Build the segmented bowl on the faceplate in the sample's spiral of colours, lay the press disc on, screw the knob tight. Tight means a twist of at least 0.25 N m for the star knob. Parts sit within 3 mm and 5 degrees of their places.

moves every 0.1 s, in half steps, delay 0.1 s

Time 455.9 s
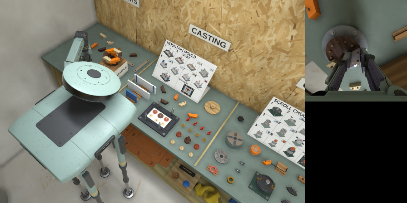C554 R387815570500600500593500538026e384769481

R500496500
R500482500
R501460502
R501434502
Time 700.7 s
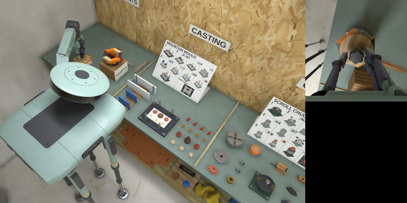C554 R378792566500600500506500600048e377753479

R500502500500386500500
R501500502500386500500
R500500500500384500500e502498499
R500500500500390500500
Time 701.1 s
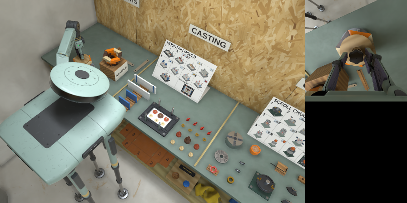C554 R378792566500600500425500566048e377753479

R500502500500406500500
R500500500500432500482e498504501
R500500500500468500500
hold
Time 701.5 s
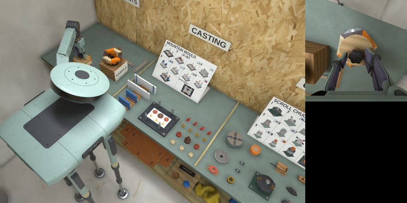C554 R378792566500600500405500532048e377754479

hold
hold
hold
hold
